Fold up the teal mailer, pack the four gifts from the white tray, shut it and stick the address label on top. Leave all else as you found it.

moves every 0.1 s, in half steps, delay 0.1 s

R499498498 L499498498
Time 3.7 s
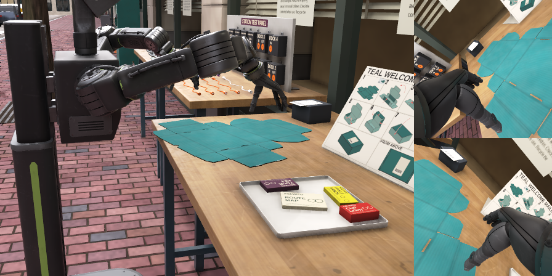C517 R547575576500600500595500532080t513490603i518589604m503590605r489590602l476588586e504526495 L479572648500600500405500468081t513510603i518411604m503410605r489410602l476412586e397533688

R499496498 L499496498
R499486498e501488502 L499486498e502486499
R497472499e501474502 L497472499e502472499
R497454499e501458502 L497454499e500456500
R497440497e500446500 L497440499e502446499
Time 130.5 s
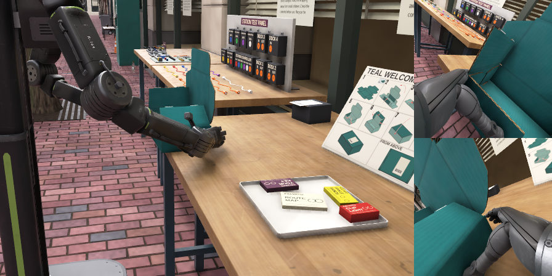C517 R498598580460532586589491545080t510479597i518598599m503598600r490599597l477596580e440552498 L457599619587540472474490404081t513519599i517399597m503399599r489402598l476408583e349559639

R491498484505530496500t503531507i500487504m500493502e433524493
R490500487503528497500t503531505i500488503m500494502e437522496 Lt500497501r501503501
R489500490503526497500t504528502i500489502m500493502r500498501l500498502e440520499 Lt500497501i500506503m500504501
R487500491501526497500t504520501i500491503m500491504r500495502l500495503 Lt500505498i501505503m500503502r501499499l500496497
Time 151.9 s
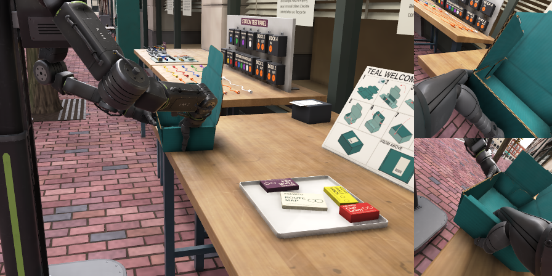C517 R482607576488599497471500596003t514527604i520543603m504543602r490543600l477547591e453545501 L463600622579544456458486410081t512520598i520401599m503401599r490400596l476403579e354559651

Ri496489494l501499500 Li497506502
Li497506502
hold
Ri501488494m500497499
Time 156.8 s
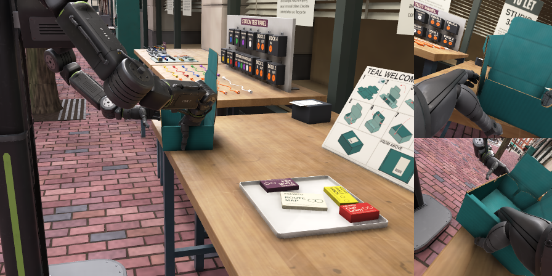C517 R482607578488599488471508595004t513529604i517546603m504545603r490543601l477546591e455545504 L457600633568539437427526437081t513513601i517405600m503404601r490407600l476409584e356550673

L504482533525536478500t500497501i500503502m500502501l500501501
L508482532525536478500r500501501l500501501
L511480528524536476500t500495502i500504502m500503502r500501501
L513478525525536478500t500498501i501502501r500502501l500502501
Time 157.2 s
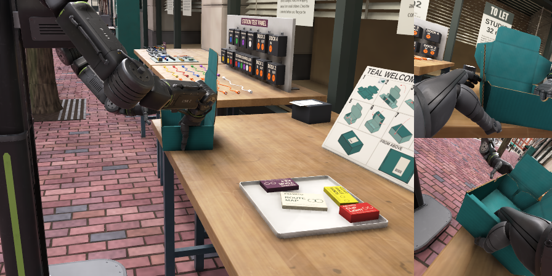C517 R482607578488599488471508595004t513529604i517546603m504545603r490543601l477546591e455545504 L458597637559540430420542456081t512510602i517408602m503405601r490408601l477410585e364544684

R497510497 L516478521523536478500t500495501i501503501m500503501l500502501
L517476519523536478500t500499501m500502501r500503500l500502501
L518476516523536478500t500496501i500503501m500502501
L520476515525536478500t500500501i500501501
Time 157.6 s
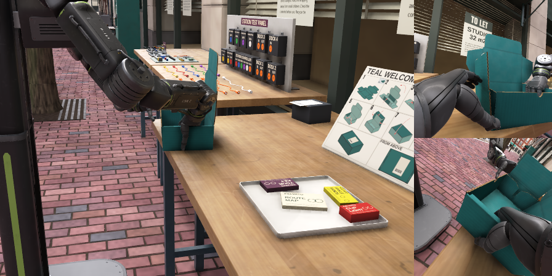C517 R482607578488599488471508595004t513529604i517546603m504545603r490543601l477546591e454545504 L460594641551542425420556478081t512506603i517411603m503408603r490411602l477413586e372539690

L521478512525536478500t500496501i500502501m500502501l500501501
L523482512525536478500t500497502i501503502m500504502r500504500l500503502
L522486510525536478500t500490503i501506503m500509502
L524488509525536478500t500493502i501507502r500508500l500506503
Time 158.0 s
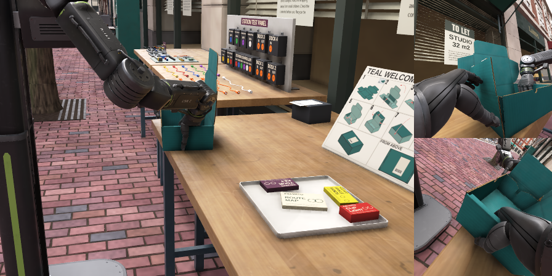C517 R482607578488599488471508595004t513529604i517546603m504545603r490543601l477546591e454545504 L463591643541547422426567501078t512503605i517414605m503411605r490414602l477414587e379536693

L523486507525536478500t500491501i500508501m500506500r500507500l500505503
L524486504523536478500t500498500i500504500m500502500
L523486498523536478500t500497500i500503500m500501500
L523490492525536478500t500501499i501500500m500501500r500501500l500501500
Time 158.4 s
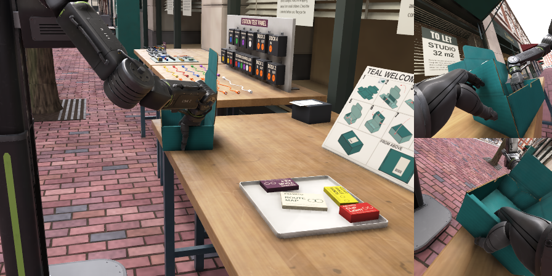C517 R482607578488599488471508595004t513529604i517546603m504545603r490543601l477546591e454545504 L466589644532552421437574523062t512495607i517422606m504419605r490421602l477421590e387534694

L522492486525536478500t500497500i500501500m500502500r500501500
L522496481525536478500t500501500i500499500m500501500
L521500479525536478500t500497500i500501500m500502500r500502500l499499500
L521502477525536478500t500496500i500501500m500502500
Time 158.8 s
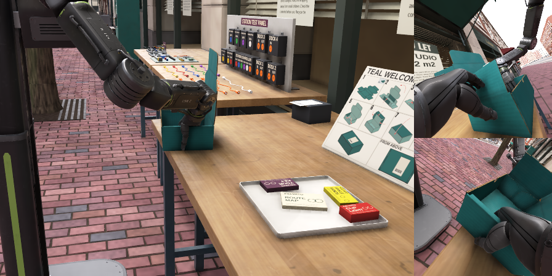C517 R482607578488599488471508595004t513529604i517546603m504545603r490543601l477546591e454545504 L470588642524559423453576544059t512494606i517425607m504420605r490422602l478424591e394533693

L520508476525536478500
L521514473526536479500t500497499i500501500m500502500r500501500
L521518473526536479500r500501500l500501500
L520520471524534480500t500498499i501501500m500502500r500502500
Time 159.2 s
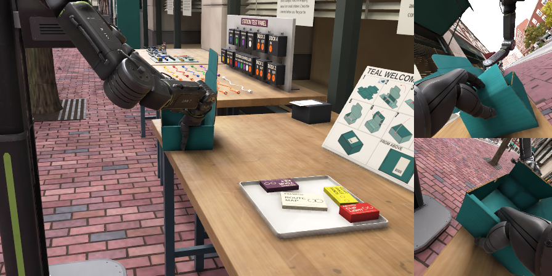C517 R482607578488599488471508595004t513529604i517546603m504545603r490543601l477546591e454545504 L473590639517566427472574561052t513489606i517426606m504422605r490424602l477423591e403533691

L514516474518524485500t500497499i500503499m500504499r500504500l500503501
L508514474514514492500t500495499i500505499m500505500r499506500l500505501
L505510478519506498500t501493499i500507499m500507500r499506500l500506500
L503508477530504504500t500497499m500507500r500508500l500508500
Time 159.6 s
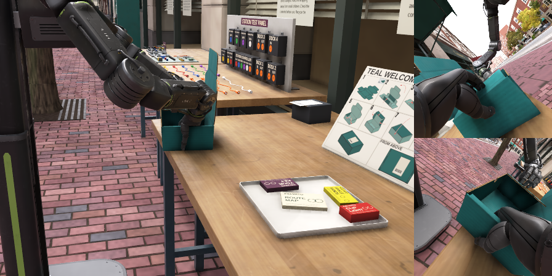C517 R482607578488599488471508595004t513529604i517546603m504545603r490543601l477546591e454545504 L475592636513572432486570570044t513485605i517430605m504427605r489429602l477428592e410533688

L502506479540504506500t500505500i501502500r500502500l500501500
L503506477545504508500m500502500
L503508477546504510500t500505500
L502508481545504508500
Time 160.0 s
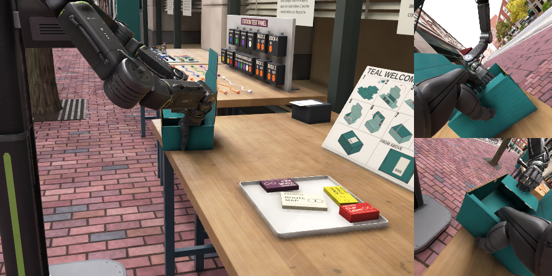C517 R482607578488599488471508595004t513529604i517546603m504545603r490543601l477546591e454545504 L475594633509585447486553583045t512490605i518433605m504432605r489432602l477430592e411529690

L502508486544502509500m500501500
L501510488542502510500t501495500i500501500r500504500l500504500
L501510488540500510500t501489500i499504500r500505500l500506500
Rt501522490i500491496m500498499r500499500 L502512490539500509500
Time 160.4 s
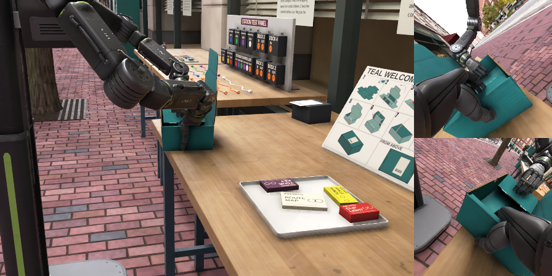C517 R482607578488599488471508595004t513529604i517546603m504545603r490543601l477546591e454545504 L475595632504595468485532594047t512492604i518433605m504432605r489434602l477432592e415522692

L502512490537500509500m500502500r500503500e550452490
L501514488535502510500i500502500r500501500
L500516491530502513500t500492499i500501500
L502520495522502514500t500494500i500499500
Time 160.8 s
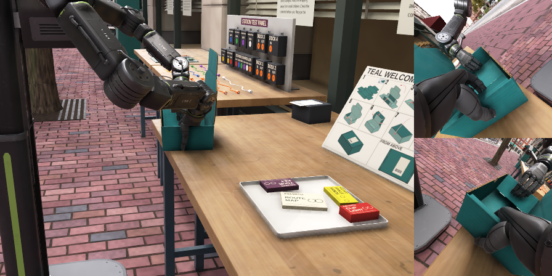C517 R482607578488599488471508595004t513529604i518546603m504545603r490543601l477546591e454545504 L475597632499599488485512598043t512490605i517436605m504434605r489437602l477436592e422515691

L501522497516500515500t500496500m500499500
L501522497511500515500t500497500i500498500
L501520497
L499516498t500496500i500501500
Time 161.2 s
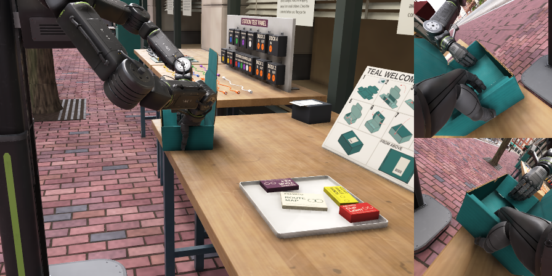C517 R482607578488599488471508595004t513529604i518546603m504545603r490543601l477546591e454545504 L475600632492600497485502599044t512491605i517434605m504433605r489436602l477436592e428512688

L498516501500500504500t501491499i500503500m500501500
L497516503495500504500t501487499i500505500m500502500
L496518506493500503500
L497518508490500502500t501487498i500506499m500504499r500502500l500503500
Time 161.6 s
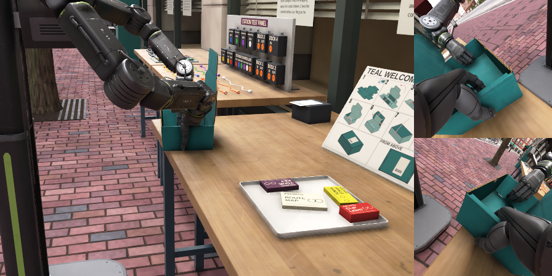C517 R482607578488599488471508595004t513529604i518546603m504545603r490543601l477546591e454545504 L476602632490599497485501599040t513488604i517437605m504434605r489436602l477436592e429513686

L497518508490498502500t501487498i500506499m500504499l500504500
L497518508491498504500r500502500
L497516508491498504500t500489498i500505499m500503500l500503500
L498512505494500505500
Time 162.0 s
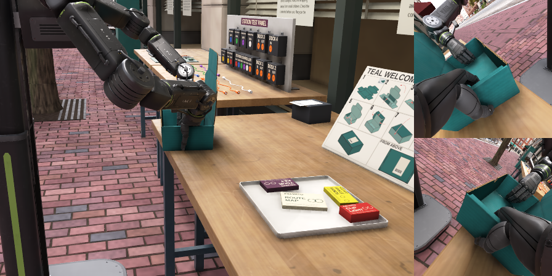C517 R482607578488599488471508595004t513529604i518546603m504545603r490543601l477546591e454545504 L475605634488599493484505599030t513482604i517441605m504438604r489438602l477439592e428517686

Li500505500m500502501r500501500l500502500
L498504501t500492499m500503500l500502500
L498504501i500506499
Lt500491499i500507498m500504499r500501500l500501500
hold
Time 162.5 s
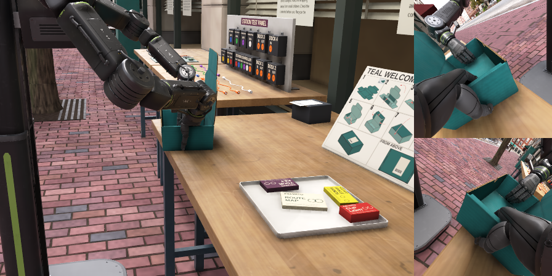C517 R482607578488599488471508595004t513529603i518546603m504545603r490543601l477546591e454545504 L475605634486599491484507598027t513480603i517442605m504440605r489439602l477441592e428518685

hold
L496504511496498500500
L494504520489498501500t501482495i500511498m500506499r500502500
L495502522486498498500t502470489i499518495m500509497r500504499l500502499
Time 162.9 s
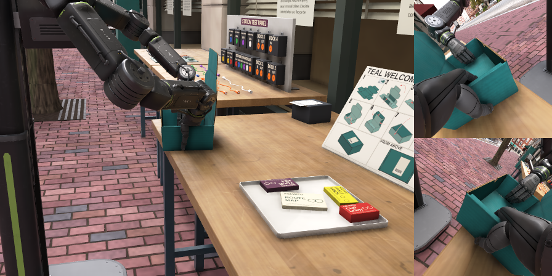C517 R482607578488599488471508595004t513529603i518546603m504545603r490543601l477546591e454545504 L475605634486599490484507598026t513479604i518442605m504440605r489439602l477441592e427518685

L496500520483498497500i499519494m500510497r500505499
L496500515483496497500t503472488i499523492m500513495r501506499
Rt501521491i499489495 L497500512484496499500t503472487i500524491m500514495
L497500508491496500500t503470486i500524491m501515495r501506499l501504500
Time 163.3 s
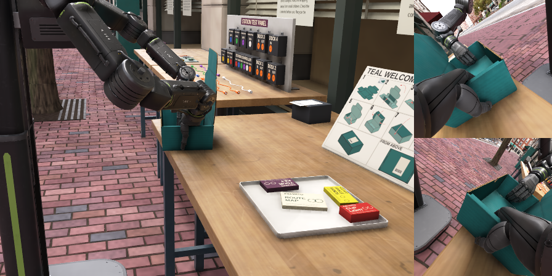C517 R482607578488599488471508595004t513530603i518547604m503546603r490543601l477546591e454545504 L475605636488598483484515598021t513475603i517442605m503440605r489439602l477441591e425521686

L498502505502498504500t503469485i499523491r500506499
L497502503511498504500
L499504503515498504500
L499504503511498504500t504468484i501522491m500512495r500505499l501503500
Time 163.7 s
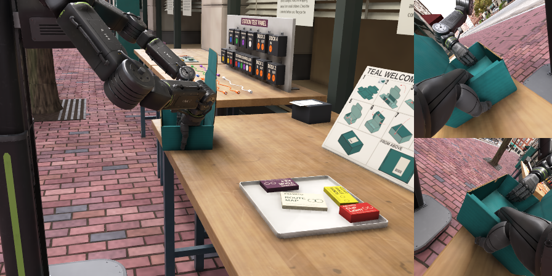C517 R481607578488599488470508595004t513530603i517547604m503546603r490543601l477546591e455545504 L475605636488598484484514598016t512474603i515446605m504444604r490443602l477443592e425520687

hold
hold
hold
Lm500510496r501504499l501502499
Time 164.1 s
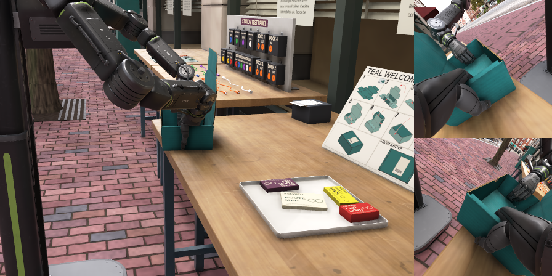C517 R481607578488599488470508595004t513529603i517547603m503545603r490543601l477546591e455545504 L475605636488599489484509598012t512472603i514448604m504447604r489445602l477445592e426519687

hold
hold
hold
Lt505468483i502521491m501511496r500503499
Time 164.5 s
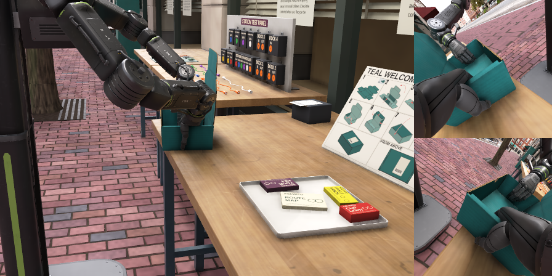C517 R481607578488599488471508595004t513529603i517547603m503545603r490543601l477546591e455545504 L475605636488599489484509598012t512472603i514449604m503447604r490446601l477446591e426519687

L500502504490498502500
L498500505480496500500
L496498506473494499500t503467483i497518493l500501500
L495498509471494500500i496516493l500499501
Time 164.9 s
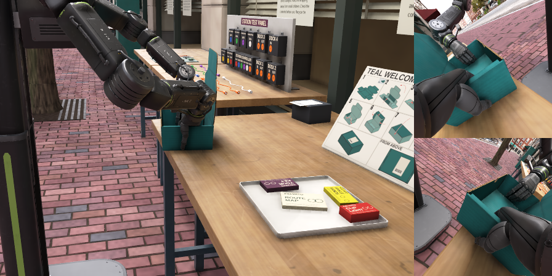C517 R481607578488599488470508595004t513529603i517547603m503545603r490543601l477546591e455545504 L475605636488598486484512598010t513473604i521451604m504449604r490448601l477447591e425520687

L496498506484496503500
L499500503500498504500t504467482i497517492l501501500
L500500500514498507500
Rt501520492 L499500498520500506500
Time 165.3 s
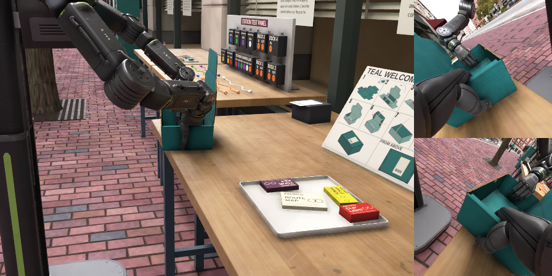C517 R481607578488599488470508595004t513530603i517547603m503546603r490543601l477546591e455545504 L475604637489597479484519597010t512472604i516451605m503450604r490448601l476446592e423522687

L499502498516500506500t504465481i503521490m501511495
hold
Lt504468483m500511495r500502500l501502500
hold
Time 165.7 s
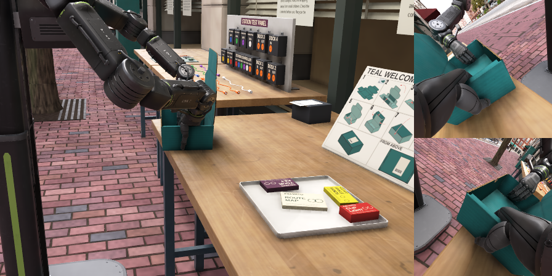C517 R481607578488599488470508595004t513529604i517547603m503545603r490543601l477546591e455545504 L475604637489599488484510598005t512469603i516452604m504451604r490449601l477448591e425519687

Li500518492m500509497r500502500
L500500496500500504500
hold
Lr500502500l501502500
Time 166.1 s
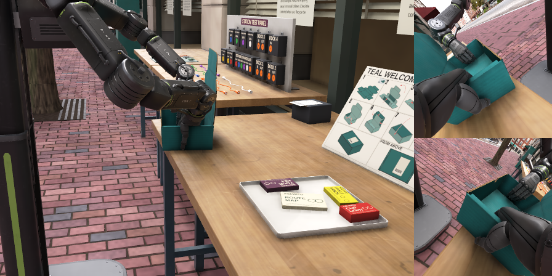C517 R481607578488599488471508595004t513529604i517547603m503545603r490543601l477546591e454545504 L475605637488599489484509598004t512469603i516453604m504452604r490450601l477449591e425518687

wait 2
L498502496
L498508496502500504500i500518491m500509495r500503499l501502499
L499514498504500505500
L499518498
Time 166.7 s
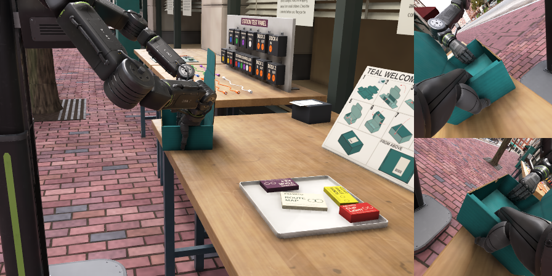C517 R481607578488599488471508595004t513529604i517547603m503545603r490543601l477546591e454545504 L475605637488599489484509598004t512469603i517453605m504452604r490451601l477450591e426518687

L498522501507500506500
L498524501t505466480m500508496l500500501
L496526502507502506500
hold
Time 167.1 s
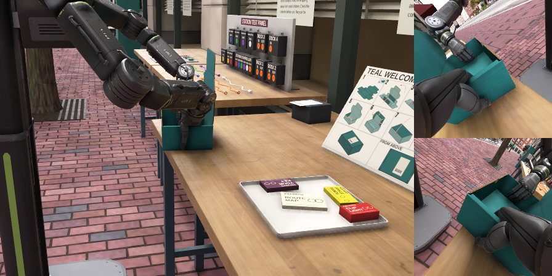C517 R481607578488599488471508595004t513529604i517547603m503545603r490543601l477546591e455545504 L475605637488599492484506599003t513469603i518454605m503453604r490451601l477450591e426518686

Ll501502499
L496524502
hold
hold
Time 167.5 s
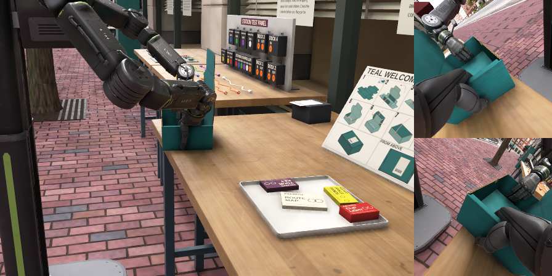C517 R481607578488599488471508595004t513530604i517547603m503546603r490543601l477546591e455545504 L475605637488599494485504599003t513469603i518453605m503452604r490451601l477451591e427517686

L496520502501498508500t504469483i498516492m501507497
L498518501504498509500t503473487i498514494m501506498r500502500l500501500
L497516499507498510500t502477489i498512495m501505498r500501500
L497512499507498510500t502479490i499511495
Lt502480492i500510496m500504499
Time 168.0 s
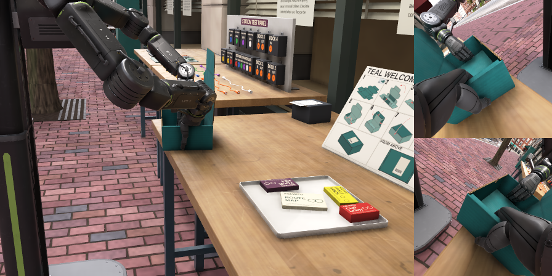C517 R481607578488599488471508595004t513529604i517547603m503545603r490543601l477546591e455545504 L475605637487599496485502599004t513469603i517453605m504452604r489451602l476450592e428517686

Lt502482492
Lt502482493i499509497
Lt502483494
Li500508497
Lt501484494m500503499
R500510496
R505506496 L501508502r500501500
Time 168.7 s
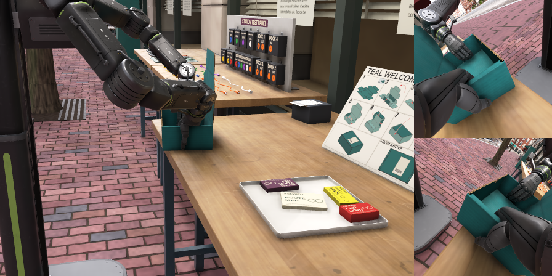C517 R481607578488599488471508595004t513529604i517547603m503545603r490543601l477546591e455545504 L475605637485599498484500599004t513470604i518453605m503452605r489451602l476451592e429516685

R514504496498500505500 L507504501500498504500
R534504498498496505500 L521502502500494504500
R559504499498492505500r500498499 L536502501500492504500
R582504502498490505500e549474559 L552502503499488503500
R598506504499488503500e560464574 L563504502499486503500
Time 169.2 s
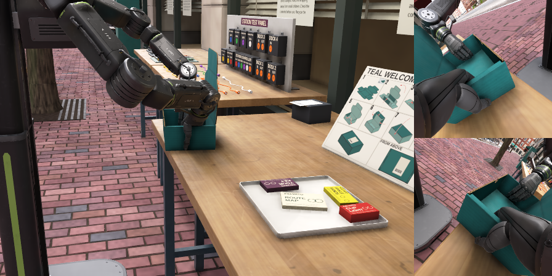C517 R485607578488598487468508595004t513530604i517547604m503546603r490543601l478546591e457545507 L477605637484599498482499598005t513469604i518453605m503451605r489450602l477451592e430516684

R602506502499488503500e565454585 L569504502499484503500
R599504501499488503500e558456594 L569504502499486503500
R584504501499490503500e546462591 L560504501499486503500
R565504499 L548504500
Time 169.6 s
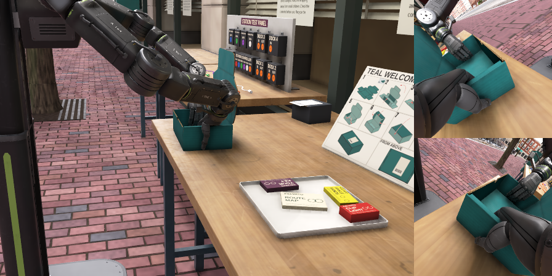C517 R500607579489598487462508592004t513530604i517547603m503546603r490543601l478546591e465539517 L487605637484599497476499597005t513469604i518452605m503451605r489450602l477451592e434518678

R539504498497496503500 L529504502500492500500
hold
hold
hold
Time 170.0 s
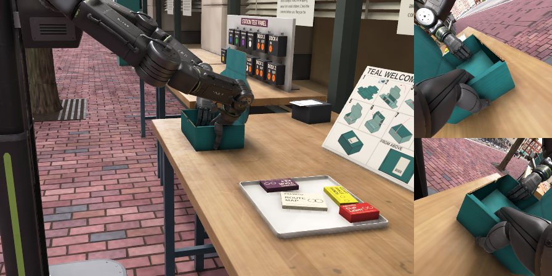C517 R508607580489598486458508590004t513530604i517547604m503546603r490543601l478546591e469535526 L493605637484599496472499596005t513469604i518452605m503451605r489450602l477451592e437520674

hold
L500502500
hold
R500504496 B505494500
B514485500
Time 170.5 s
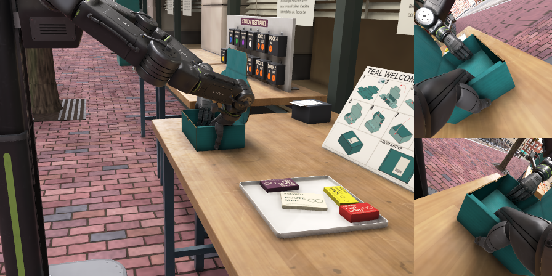C517 R508607580489598486458509590004t513530604i517547604m503546603r490543601l478546591e470535526 L494605637484599496471499596005t513469604i518452605m503451605r489450602l477451592e437520674

R503506492500502504500 B524473500
Rt500519492i500488495m500496498 B532464499
R506506489 B538457499
B542454500
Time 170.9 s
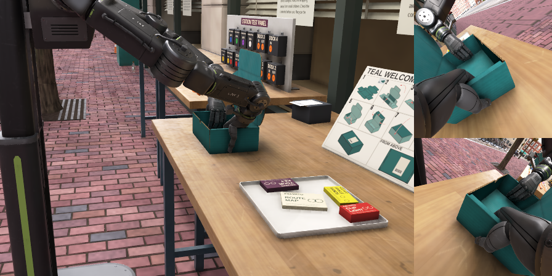C517 R521607571489598486458508590004t513530604i517547604m503546603r490544601l477546591e480535520 L507605629484599496471499596005t513469604i518452605m503451605r489450602l477451592e448520667

B542454500
B540456500
B535461499
B528469500
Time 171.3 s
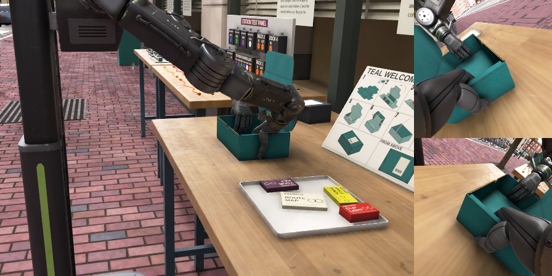C517 R543607557489598486458508590004t513530604i517547604m503546603r490543601l477546591e501535506 L528605615484599496471499596005t513469604i518453605m503451605r489451602l477451592e469520653

B518480500
B508491500
Lm500504498r500502499l499500500
hold
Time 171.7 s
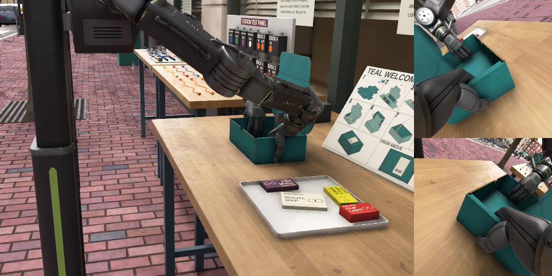C517 R551607551489598486458508590004t513530604i517547604m503546603r490543601l477546591e512535498 L537605609484599496471499596005t513469604i518452605m503451605r489451602l477451592e480519647

hold
hold
hold
R499500498500500500500 L499500498500500500500
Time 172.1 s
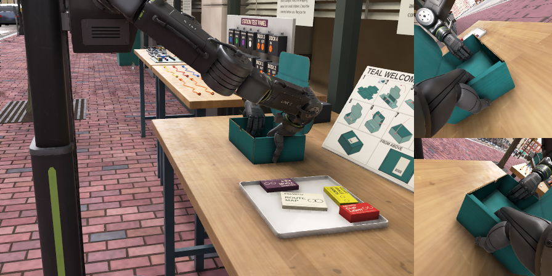C517 R551607552489598486458508591004t513530604i517547604m503546603r490543601l477546591e512535498 L536605609484599496471499596005t513469604i518452605m503451605r489451602l476450592e480520646

hold
hold
hold
R497498499500500500500 L497498499500500500500t502485494l501501500
hold
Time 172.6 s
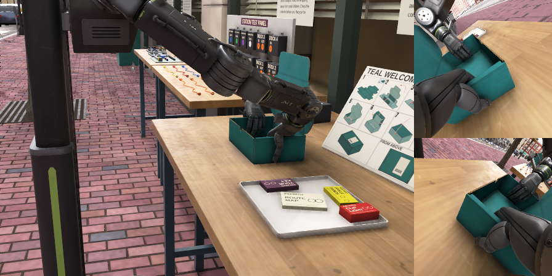C517 R551607552490599486458508590004t513530604i517547604m503546603r490543601l477546591e512535498 L536605609485599497472499596005t513469604i518453605m503451605r489451602l476450592e480519646

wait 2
Rt500515495i500491497m501497499 Lt501488496i499507498m501503499r501501500
Rt500505499i500497499m500499500r500499500 Lt500496499i500502500m500501500r500501500
Rt500499500i500501500m500501500r500501500 Lt500501500i500499500m500499500r500499500l500499500
Ri500501500r500502500l500502500 Lt500501500l500498500
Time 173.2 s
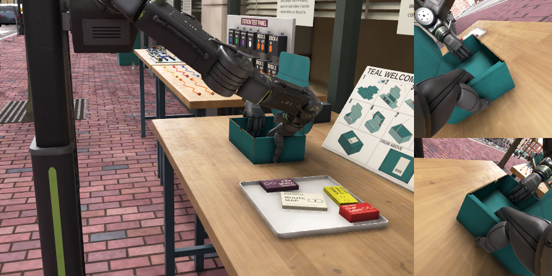C517 R551607552490599486458508590005t513529604i517547604m504546603r490543601l477546591e512535497 L536605609485599497472499596006t513470604i517452605m504451605r490450602l476451592e480519647

Rt500499500i500502500m500502500r500502500l500503500 Lt500502500i500498500m500498500r500498500l500497500
R497500499r500502500 Li500498500m500498500r500497500l500497500
Lr500498500
Rt500500499
